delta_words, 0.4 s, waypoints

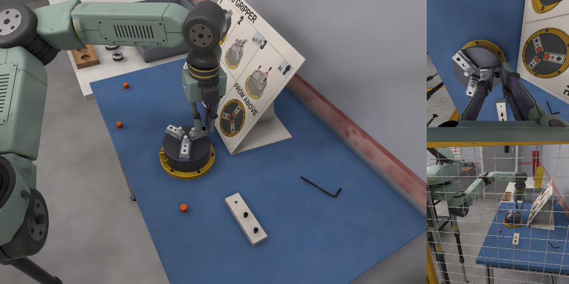R -6 499 498, 0 100 0, 93 0 36, 15. Camera 601, 3 75 66, 100 -4 0

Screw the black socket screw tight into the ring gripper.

R left 2 ccw 16
